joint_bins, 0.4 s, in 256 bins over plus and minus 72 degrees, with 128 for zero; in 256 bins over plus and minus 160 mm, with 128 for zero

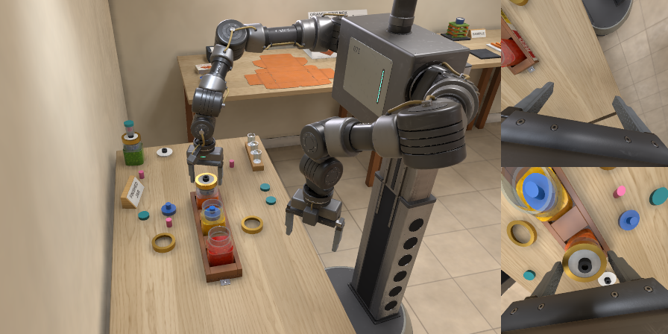R joints 93 10 -127 76 -55 11 -84, 585 -147 986, 0 0 -100, 89 -45 0, 83. L joints 111 44 -126 125 -64 1 -151, 430 310 1092, 0 0 -100, -68 73 0, 110. Torso joints 906. Base. Camera 838 982 1832, -28 -77 -57, -94 33 1

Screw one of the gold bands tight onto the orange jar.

129 128 127 129 129 129 45 192 129 128 128 128 128 129 128 255 126 128 128 128
